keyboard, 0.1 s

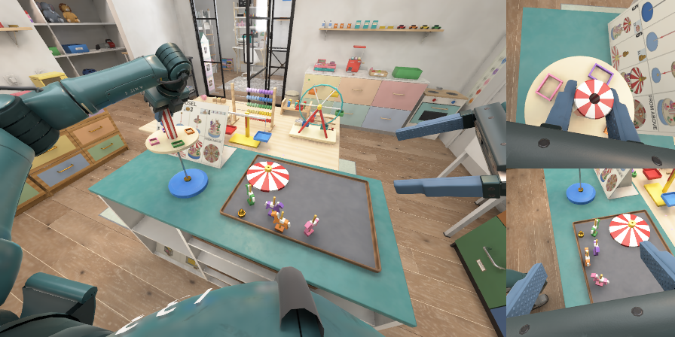R 239 160 211, -65 58 48, 46 -20 86, 110. L -293 233 536, -52 77 37, 57 0 82, 33. Base. Camera 558, 0 66 75, 100 0 0

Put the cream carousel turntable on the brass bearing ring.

L> f3 x12
